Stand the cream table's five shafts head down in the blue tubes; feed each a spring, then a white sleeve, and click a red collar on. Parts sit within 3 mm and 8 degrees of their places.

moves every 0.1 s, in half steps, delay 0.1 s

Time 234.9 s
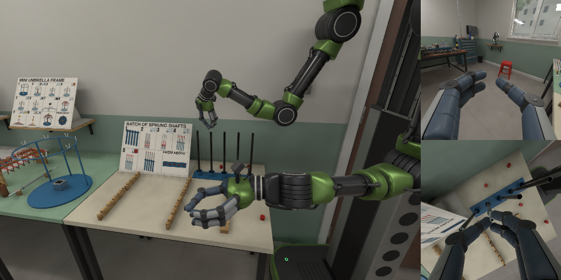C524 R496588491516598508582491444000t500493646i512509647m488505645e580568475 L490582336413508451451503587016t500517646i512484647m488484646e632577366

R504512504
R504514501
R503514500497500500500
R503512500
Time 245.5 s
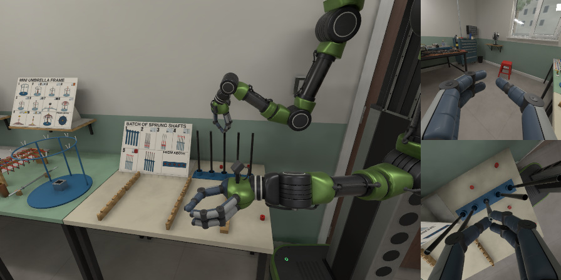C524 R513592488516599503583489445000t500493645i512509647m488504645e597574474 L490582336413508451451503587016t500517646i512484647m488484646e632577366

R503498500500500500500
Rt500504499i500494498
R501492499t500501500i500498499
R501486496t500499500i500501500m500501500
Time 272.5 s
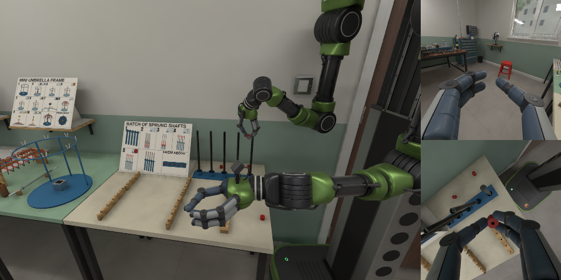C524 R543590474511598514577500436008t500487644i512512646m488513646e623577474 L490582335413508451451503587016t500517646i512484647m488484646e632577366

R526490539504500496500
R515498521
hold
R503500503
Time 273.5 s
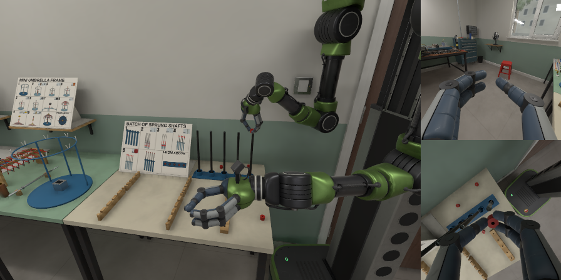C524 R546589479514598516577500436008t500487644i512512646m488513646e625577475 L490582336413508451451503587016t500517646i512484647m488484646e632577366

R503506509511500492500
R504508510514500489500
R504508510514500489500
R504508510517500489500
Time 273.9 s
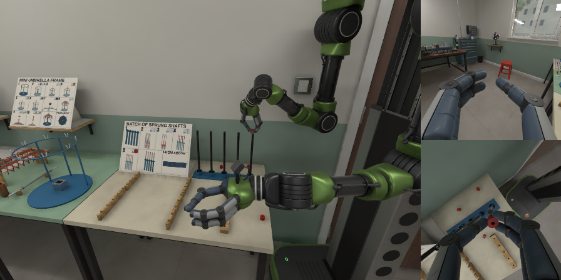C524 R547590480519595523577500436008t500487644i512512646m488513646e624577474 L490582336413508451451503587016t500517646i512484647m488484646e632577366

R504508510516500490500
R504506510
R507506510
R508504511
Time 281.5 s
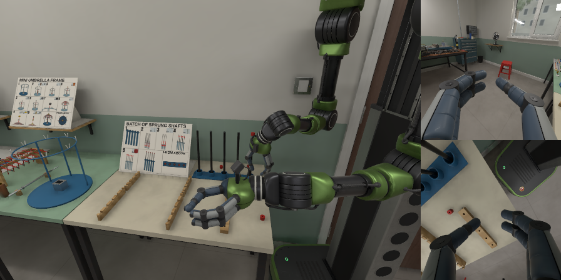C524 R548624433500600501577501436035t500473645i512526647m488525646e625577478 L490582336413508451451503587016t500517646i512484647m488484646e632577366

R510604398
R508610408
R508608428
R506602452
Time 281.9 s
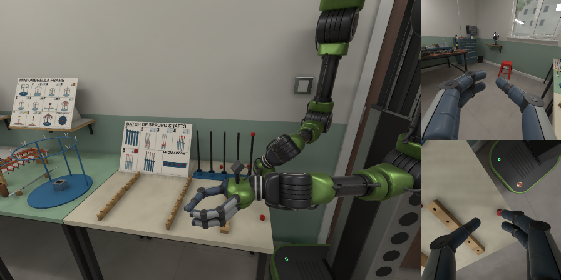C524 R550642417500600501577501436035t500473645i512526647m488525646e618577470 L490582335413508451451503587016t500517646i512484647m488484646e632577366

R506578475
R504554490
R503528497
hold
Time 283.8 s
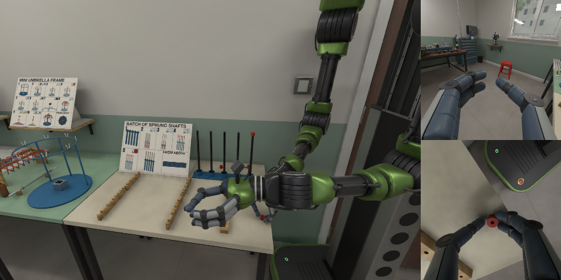C524 R550659412500600500577500436017t500482646i512515647m488517647e615577465 L490582335413508451451503587016t500517646i512484647m488484646e632577366

Rt500506500i500495500m500494500
R501492501t500506500i500494500m500494500
R501480501t500501499i500499499m500499499
R501460504501500499500t500506497i500496498m500496498
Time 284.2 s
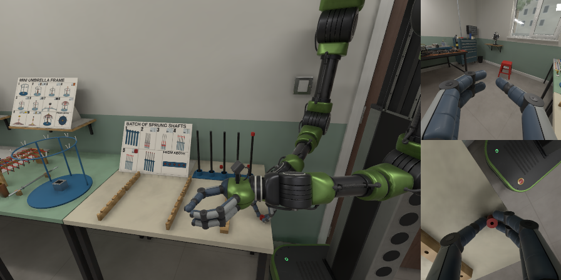C524 R550658412500600500577500436011t500485647i512512647m488514648e615577466 L490582335413508451451503587016t500517646i512484647m488484646e632577366

R498440510t500511494i500493496m500492496
R494416525t500514494i500490496m500490496
R489398544503500497500t500512495
R484390561m500489496
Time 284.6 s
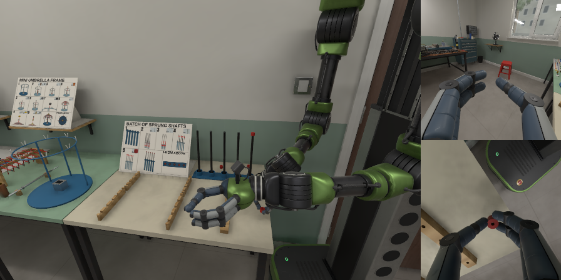C524 R549646415501600501577500436008t500488644i512510646m488514647e617577469 L490582335413508451451503587016t500517646i512484647m488484646e632577366

R482390573506500497500
R479394582507500496500
R476396587507500496500
R475398589507500496500
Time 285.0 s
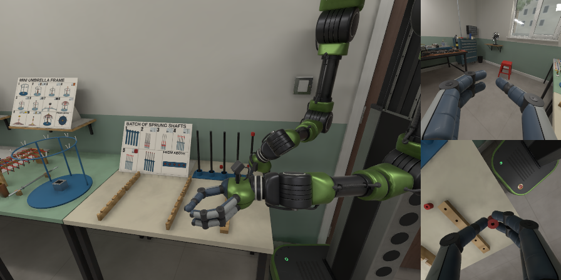C524 R545628428503600503577500436008t500487644i512510646m488514647e621577473 L490582335413508451451503587016t500517646i512484647m488484646e632577366

R475400592509500494500
R475402592509500494500
R473402593509500494500
R473404593509500494500
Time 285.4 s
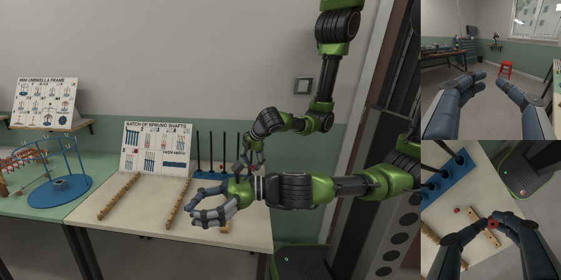C524 R541612443506600507577500436008t500487644i512510646m488514647e621577474 L490582335413508451451503587016t500517646i512484647m488484646e632577366

R472406594510500493500
R472408594510500493500
R470412599510500493500
R469418603510500493500
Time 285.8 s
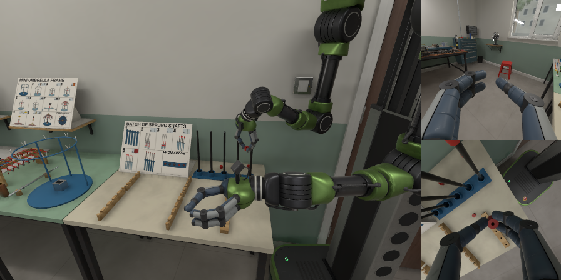C524 R536597459510599511577500436008t500487644i512510646m488514647e616577472 L490582335413508451451503587016t500517646i512484647m488484646e632577366

R467430607510500493500
R470454604
R473478596506500497500
R481496572504500499500
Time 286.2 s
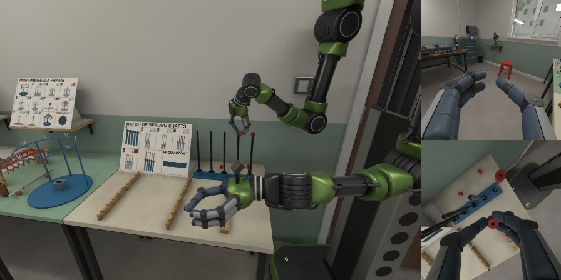C524 R531588476513598515577500436008t500487644i512510646m488514647e610577471 L490582336413508451451503587016t500517646i512484647m488484646e632577366

R488502545
R497504523
R500502508
hold
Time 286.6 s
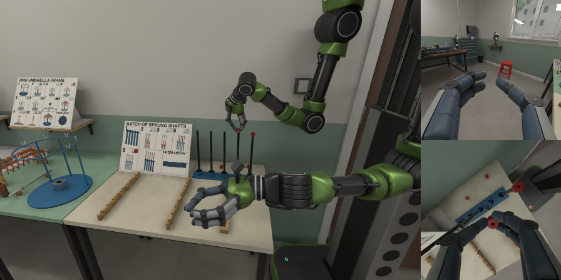C524 R529589482513598516577500436008t500487644i512510646m488514647e609577472 L490582336413508451451503587016t500517646i512484647m488484646e632577366

Rt500510496i500492497m500488495
hold
hold
hold
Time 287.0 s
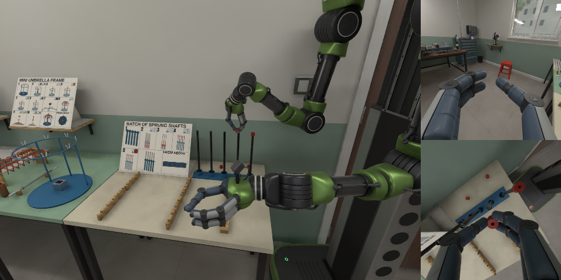C524 R529589482513598516577500436008t500487645i512510646m488514646e609577472 L490582336413508451451503587016t500517646i512484647m488484646e632577366

R503500503501500499500
R503502506507500496500
R506504509511498495500
R504506510513498493500
R505508511514498492500
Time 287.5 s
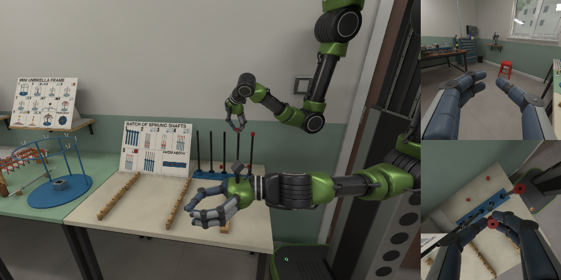C524 R529589483515597520577501437008t500487645i512510646m488514646e609577472 L490582336413508451451503587016t500517646i512484647m488484646e632577366

R505508511514498492500
R505508511514498492500
R507508510513498493500
R507506510510500496500
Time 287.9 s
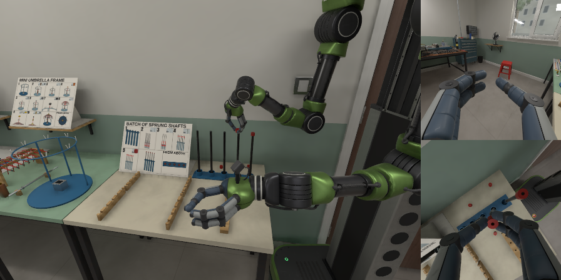C524 R530591485520594528578502438008t500487645i512510646m488514646e609577472 L490582336413508451451503587016t500517646i512484647m488484646e632577366

R508506509
R508504509
R508504509499500501500
R508502509489500508500
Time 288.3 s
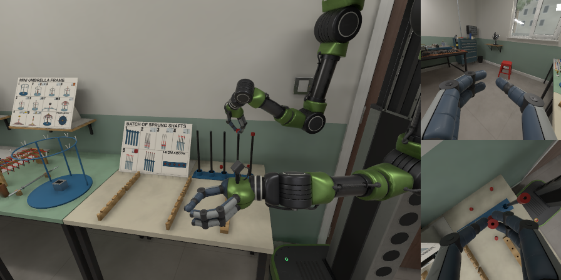C524 R531592486521593531578503438008t500487645i512510646m488514646e610577472 L490582336413508451451503587016t500517646i512484647m488484646e632577366

R508500509479500518500
R508498509471500525500
R510500507467500526500
R508500509467502526500
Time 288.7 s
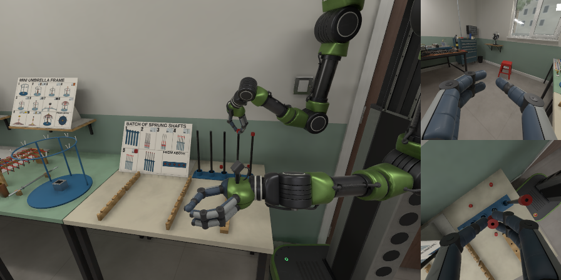C524 R532592487512597520578504437008t500487645i512510646m488514646e617577473 L490582336413508451451503587016t500517646i512484647m488484646e632577366

R507502507467502526500
R504504504474502522500
R503504500481500518500
R501506499
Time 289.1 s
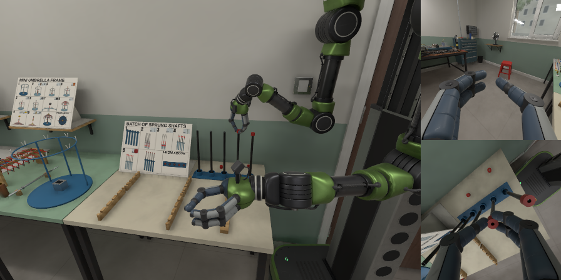C524 R532593488498600503577503436008t500487645i512510646m488514646e624577474 L490582336413508451451503587016t500517646i512484647m488484646e632577366

R501508499494500506500
hold
hold
R501500499
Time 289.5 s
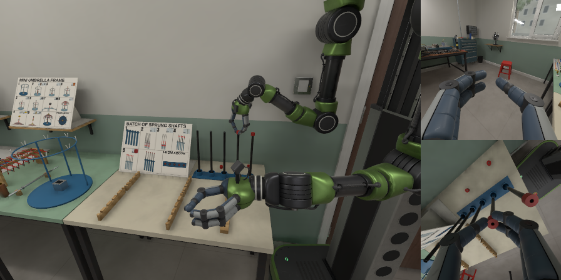C524 R532594487495600500577504436008t500487645i512510646m488514646e625577474 L490582336413508451451503587016t500517646i512484647m488484646e632577366

hold
hold
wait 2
R503504500t500513495i500490496m500485493
R503508500t500523489i500482492m500477489
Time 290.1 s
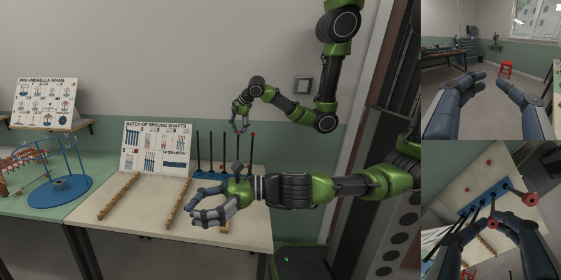C524 R532594487495600500577504436007t500487645i512510646m488514646e626577474 L490582336413508451451503587016t500517646i512484647m488484646e632577366

R503514500t500529483i500477488m500473485
R501518501
R503522500i500479489m500473486
R503526500
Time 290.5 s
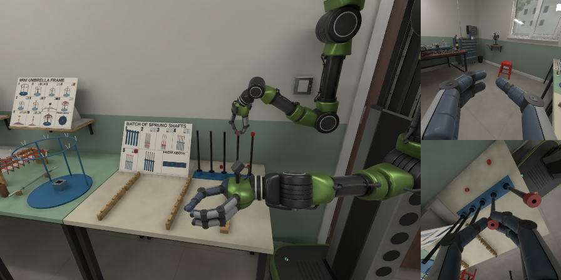C524 R532595487494600500577504436005t500488644i512507645m488513645e626577473 L490582335413508451451503587016t500517646i512484647m488484646e632577366

Ri500481491m500472486
Rt500529482i500479489m500475488
R503510503
R503500503
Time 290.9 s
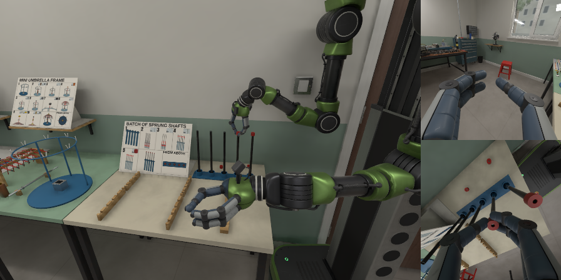C524 R532596487494600499577504436004t500489643i512507644m488514645e626577473 L491582335413508451451503587016t500517646i512484647m488484646e632577366

R501492501
R503488500
R503488500
hold
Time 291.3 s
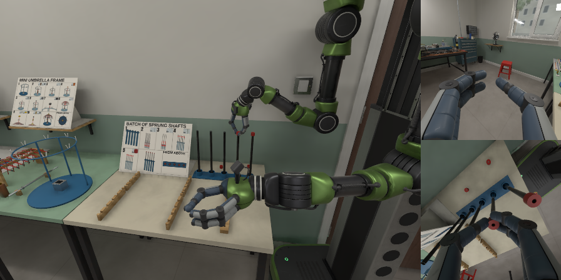C524 R532595487495600499577503436004t500489643i512507645m488515646e626577474 L490583336413508451451503587016t500517646i512484647m488484646e632577366

R503498500
R503508500
hold
hold
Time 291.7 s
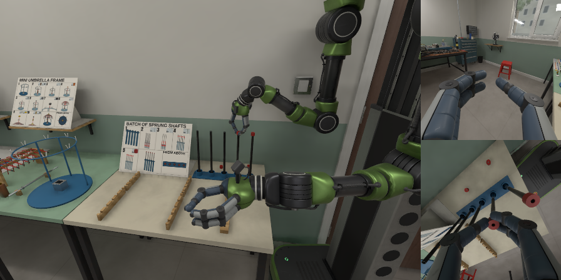C524 R532595487495600499577503436004t500489643i512507645m488515646e626577473 L490582336413508451451503587016t500517646i512484647m488484646e632577366

hold
hold
hold
Rt500526485i500480489m500476489
Rt500512494i500491496m500489496
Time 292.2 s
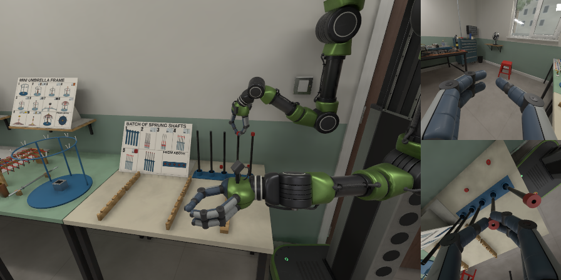C524 R532595487495600499577503436005t500489643i512507645m488515646e626577473 L490582336413508451451503587016t500517646i512484647m488484646e632577366

Rt500499500i500501500m500500501
Rt500498500i500502500m500502500
Rt500498500i500503500m500503500
Rt500497500i500504500m500504500
Rt500490501i500515501m500510500
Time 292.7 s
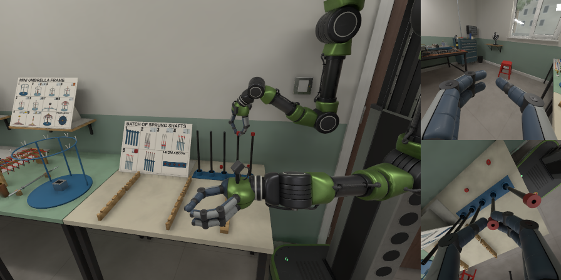C524 R532595487495600499577504436011t500486644i512510645m488518646e626577473 L490582336413508451451503587016t500517646i512484647m488484646e632577366

Rt500488501i500519501m500512500
Rt500491501i500514501m500507500
Ri500506500m500501500
hold
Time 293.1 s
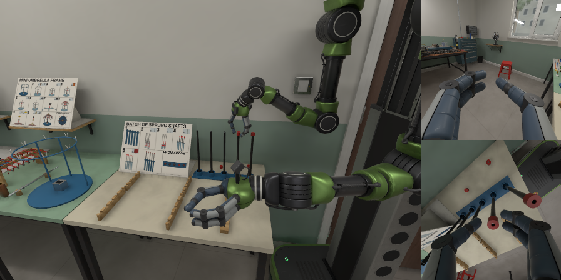C524 R532596487495600500577504436035t500475645i512526646m488527646e626577473 L490582336413508451451503587016t500517646i512484647m488484646e632577366

R501494501t500499500i500499500
R501488501
R501476499
R501464499
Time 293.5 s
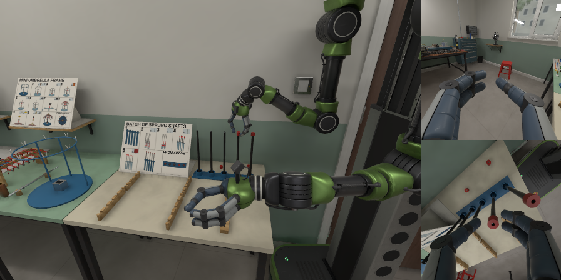C524 R532594487495600499577503436034t500474645i512525646m488525646e625577473 L490582336413508451451503587016t500517646i512484647m488484646e632577366

R496458487500508500500
R488460470500520500500
R480488447499538499500
R471524430499552499500
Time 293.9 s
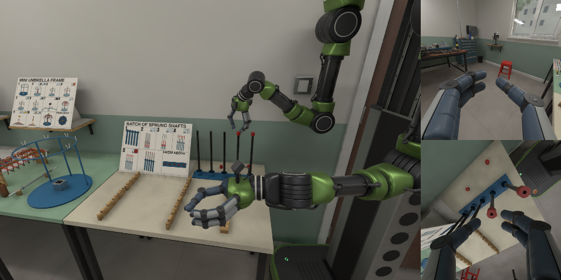C524 R530588483495600500570503429034t500474645i512525646m488525646e619577474 L490582336413508451451503587016t500517646i512484647m488484646e632577366

R470560423500562497500
R469582425500566497500
R466598436499568499500
R463610450499568499500
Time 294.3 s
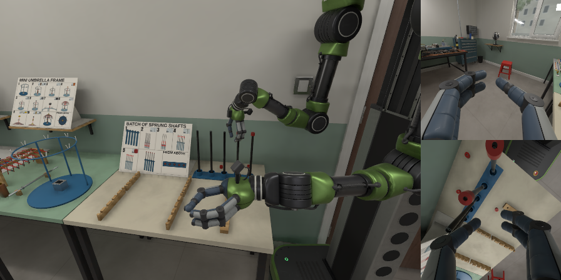C524 R525600471497600501541502409034t500474645i512525646m488525646e612577472 L490582336413508451451503587016t500517646i512484647m488484646e632577366

R457618464497570500500
R452624474497568500500
R452626480497568500500
R454624484497568500500
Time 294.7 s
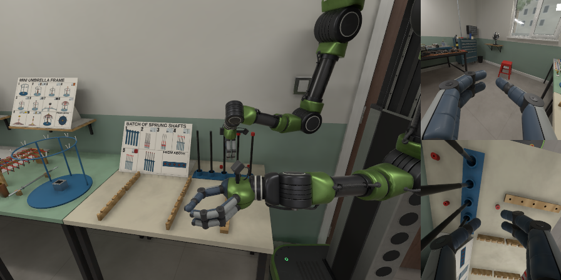C524 R517621466498600500503501400034t500474645i512525646m488525646e602575469 L490582336413508451451503587016t500517646i512484647m488484646e632577366

R458618485497570500500
R462612487497570500500
R472598483497568500500
R485582481499568499500
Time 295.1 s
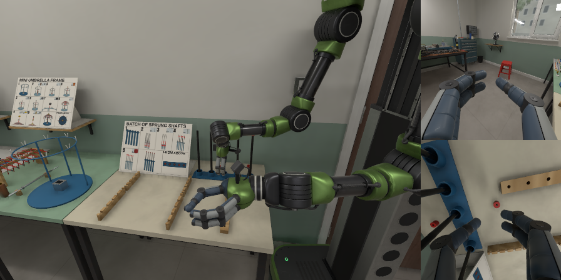C524 R510640463499600500464499407034t500474645i512525646m488525646e588571466 L490582336413508451451503587016t500517646i512484647m488484646e632577366

R497572480500560497500
R506566483500548497500
R509556489501532499500
R509542494
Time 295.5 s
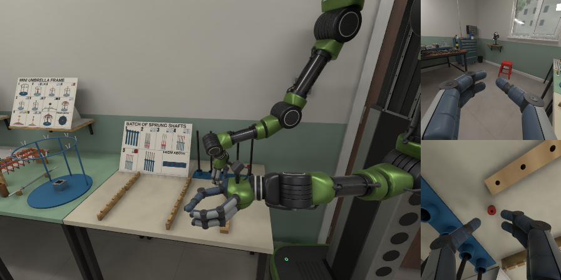C524 R510651460500600500438500421034t500474645i512525646m488525646e578567464 L490582335413508451451503587016t500517646i512484647m488484646e632577366

R506526497
hold
R503504500
hold
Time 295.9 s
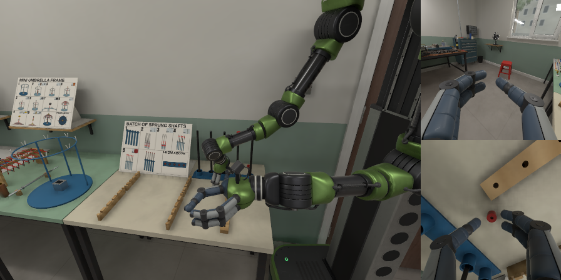C524 R510655460500600500436500423034t500474645i512525646m488525646e577566464 L490582336413508451451503587016t500517646i512484647m488484646e632577366

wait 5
R501498501
hold
hold
R501508501t500504500i500496500m500496500
R501516501
R501520501m500496500
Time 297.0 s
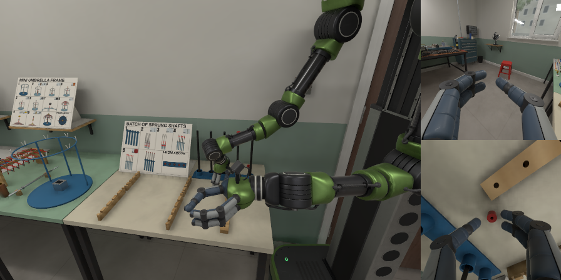C524 R510656460500600500436500423031t500475645i512524646m488524646e576565464 L490582336413508451451503587016t500517646i512484647m488484646e632577366

R501520501t500504500i500496500m500496500
Rt500504500i500496500m500496500
Rm500496500
R503500500t500504500i500496500m500496500
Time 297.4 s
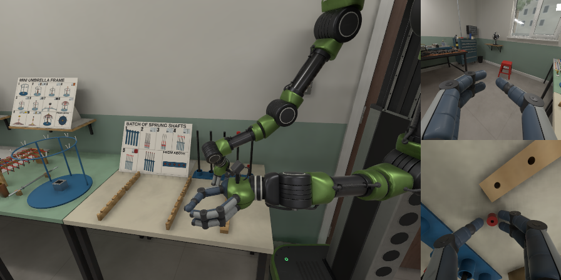C524 R510659460500600500436500423022t500480645i512519646m488519646e574564463 L490582335413508451451503587016t500517646i512484647m488484646e632577366

Rt500504500i500496500m500496500
Rm500496500
Rt500504500i500496500m500496500
R501492501t500504500i500496500m500496500
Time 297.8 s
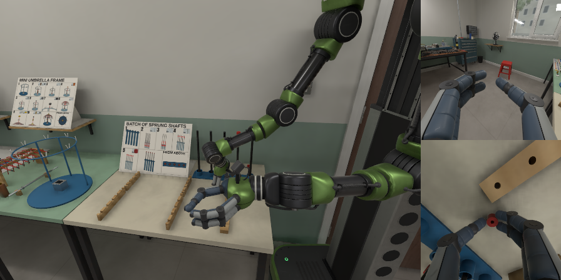C524 R510659460500600500436500423014t500484645i512515646m488515646e575564463 L490582336413508451451503587016t500517646i512484647m488484646e632577366

R501480501t500499500m500495500
R499458504499494501500t500501499i500499499m500498499
R494438508497486500500t500507497i500496498m500495498
R488422517497468500500t500513495i500494497m500493497
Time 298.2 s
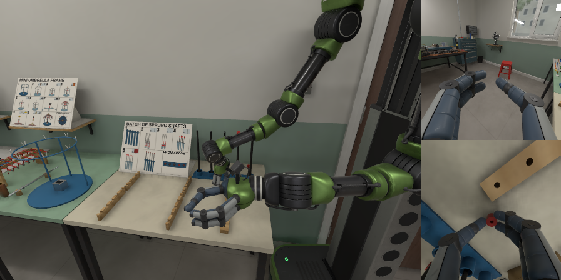C524 R510655460500600500438500422012t500484645i512513646m488513647e578566464 L490582335413508451451503587016t500517646i512484647m488484646e632577366

R483412525496452499500t500513495i500493498m500492497
R485404531497438497500i500492497m500491496
R488396534497432494500i500491497
R497386534499430493500
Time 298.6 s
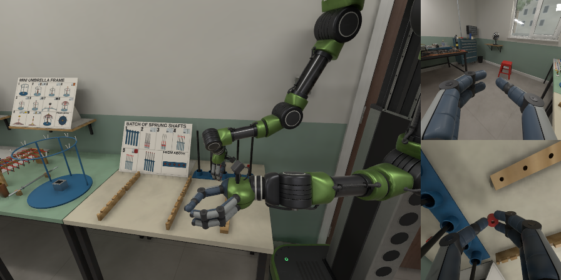C524 R507641464501600498461498408009t500487644i512514646m488513646e584569466 L490582336413508451451503587016t500517646i512484647m488484646e632577366

R502378531500430492500
R507370530502432490500
R510366527502432487500
R510362527503430486500
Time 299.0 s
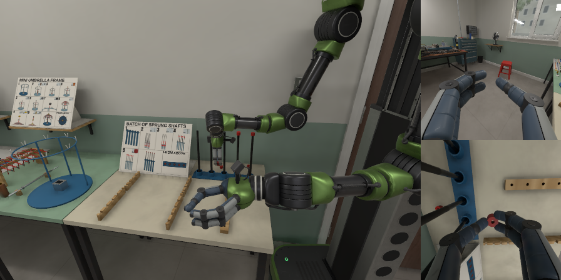C524 R507621469506600498499498400009t500487644i512514646m488512646e588571468 L490582336413508451451503587016t500517646i512484647m488484646e632577366

R512362527506430486500
R514364531507430485500
R515372541509434486500
R515402558507444487500
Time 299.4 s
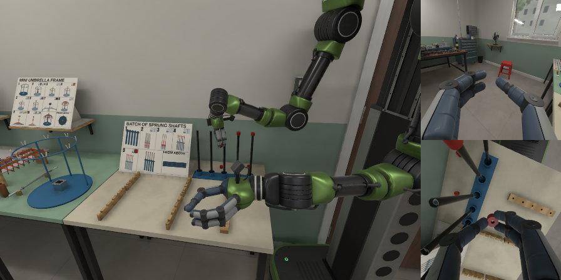C524 R509598474514599505537499407009t500487644i512514646m488512646e588571468 L490582336413508451451503587016t500517646i512484647m488484646e632577366

R512440569506458492500
R508474562504476493500
R505492545503488497500
R504500524
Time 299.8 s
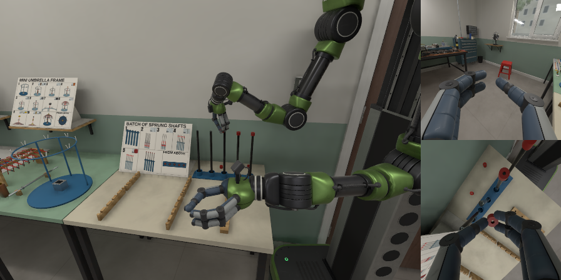C524 R511588484517598511557500418009t500487644i512514646m488512646e588572471 L490582336413508451451503587016t500517646i512484647m488484646e632577366

hold
hold
hold
hold
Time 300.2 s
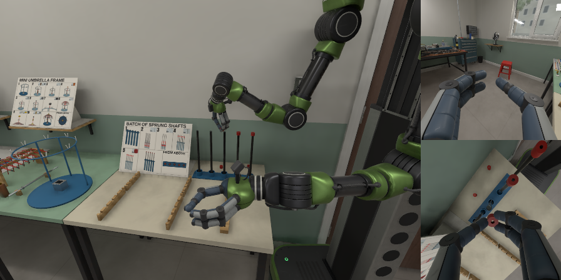C524 R511589486517598512558500418009t500487644i512514646m488512646e589572471 L490582336413508451451503587016t500517646i512484647m488484646e632577366

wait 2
R501500501503500494500
R503504503506502486500t500509497i500490496
R503506506509502477500
R503508509512504472500
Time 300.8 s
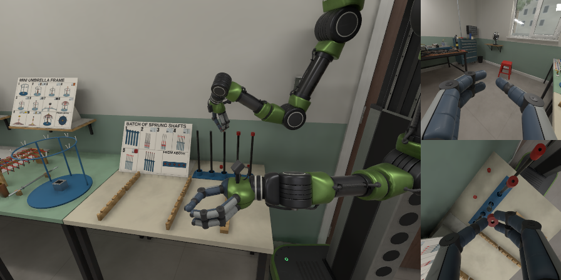C524 R511589486523596514557498418009t500487645i512513646m488512646e587571471 L490582336413508451451503587016t500517646i512484647m488484646e632577366

R504508510513504470500
R504510510513504470500
R506508509510502473500
R508506509507502482500
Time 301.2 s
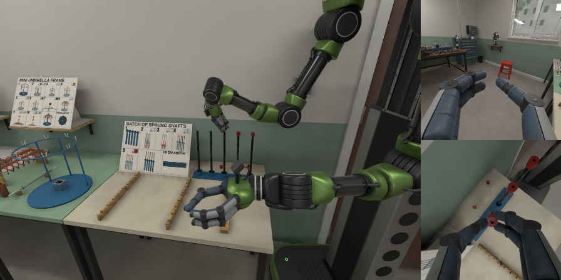C524 R512591488539590520555495417009t500487645i512513646m488512646e581568470 L490582336413508451451503587016t500517646i512484647m488484646e632577366

R510506507
R513504507
R513502507499500504500
R510500507490498515500
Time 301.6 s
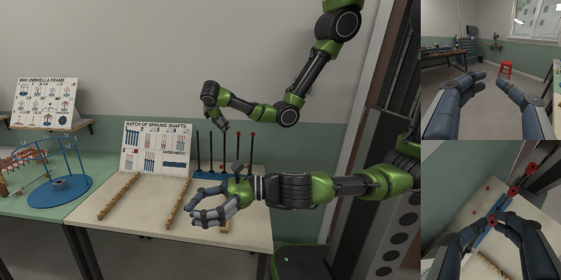C524 R513592489543588521554494416009t500487645i512513646m488512646e581568470 L490582336413508451451503587016t500517646i512484647m488484646e632577366

R510500507483498525500
R510498507477498531500
R511498506476498532500
R510498504474498534500
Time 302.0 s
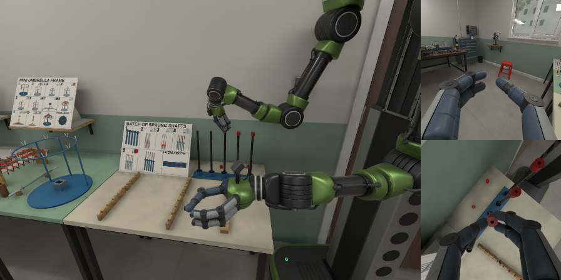C524 R514592490528595512556493418009t500487645i512513646m488512646e588571472 L490582336413508451451503587016t500517646i512484647m488484646e632577366

R507500504476500532500
R506502503480500528500
R503504500486500520500t500511496m500493498
R501506499
